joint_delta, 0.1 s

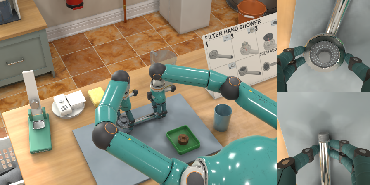R joints 134 3 -74 39 98 -97 -122, 516 187 36, 0 0 -100, -99 -12 0, 19, tips 0 -17 146, 12 19 146, -12 18 146. L joints -29 131 62 92 -64 85 -127, 498 347 57, 1 0 -100, -93 -38 -1, 77, tips 0 50 145, 12 -46 146, -12 -44 146. Torso joints 367. Base. Camera -691 636 1351, 70 -21 -68, -31 -95 -2

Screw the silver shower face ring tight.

R500499500499500499505503t500497500i500502500m500502500 L501500500500501501493503t500502500i500497500m500497500 B500500500
